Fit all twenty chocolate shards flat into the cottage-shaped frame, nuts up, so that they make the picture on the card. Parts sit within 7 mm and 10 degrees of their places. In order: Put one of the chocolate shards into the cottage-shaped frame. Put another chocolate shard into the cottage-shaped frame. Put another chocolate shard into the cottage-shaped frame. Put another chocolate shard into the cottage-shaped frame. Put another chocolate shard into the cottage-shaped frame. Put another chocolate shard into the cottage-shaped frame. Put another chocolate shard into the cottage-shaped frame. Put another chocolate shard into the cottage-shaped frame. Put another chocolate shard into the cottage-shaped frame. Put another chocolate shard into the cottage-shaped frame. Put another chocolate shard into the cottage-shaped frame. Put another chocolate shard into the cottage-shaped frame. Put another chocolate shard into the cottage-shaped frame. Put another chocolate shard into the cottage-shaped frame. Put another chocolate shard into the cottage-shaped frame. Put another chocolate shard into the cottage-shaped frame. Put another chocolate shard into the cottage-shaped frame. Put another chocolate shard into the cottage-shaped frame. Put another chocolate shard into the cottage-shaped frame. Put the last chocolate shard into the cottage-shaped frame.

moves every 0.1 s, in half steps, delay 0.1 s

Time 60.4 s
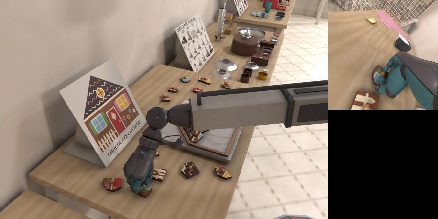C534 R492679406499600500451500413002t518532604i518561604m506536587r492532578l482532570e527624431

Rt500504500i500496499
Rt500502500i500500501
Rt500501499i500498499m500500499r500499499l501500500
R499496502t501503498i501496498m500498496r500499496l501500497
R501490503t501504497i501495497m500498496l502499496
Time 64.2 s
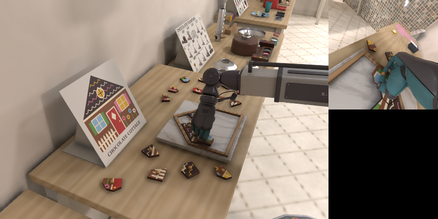C534 R547671459502600500467500406000t518536604i519558604m507533570r492528564l483531557e575617477

R499510502
R499508502
R499506502
hold
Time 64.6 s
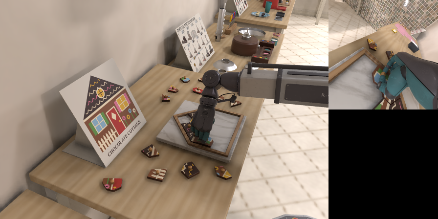C534 R547673459502600500466500406000t518536604i519558604m507533570r492528564l483531557e575619477

R501502503
hold
hold
hold
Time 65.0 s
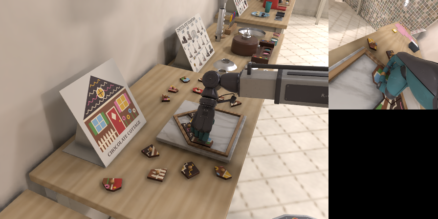C534 R547674459502600500466500406000t518536604i519558604m507533570r492528564l483531557e575619477

hold
R499502502t500502498i501497498r500500499
Rt499500500i500501500r500500499l500500499
R501502503t500499500r499500500l499500500
Rr499500500l500500501
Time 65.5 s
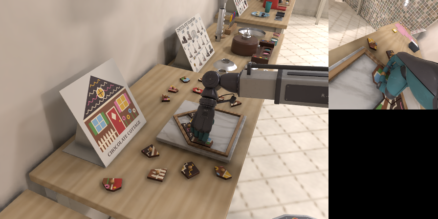C534 R547674459502600500466500406000t518536604i519560604m507533570r492528564l483531556e574620477

Rt500498500i500501500r500500501l501500501
Rt500498500r501500500l501500500
R501498503t500494500i499505501m500500501l501500501
R501496503t499490502i498510502m500502505r500500503l500500502
R501492503t500493502i498510502m500501510r499503507l500501508
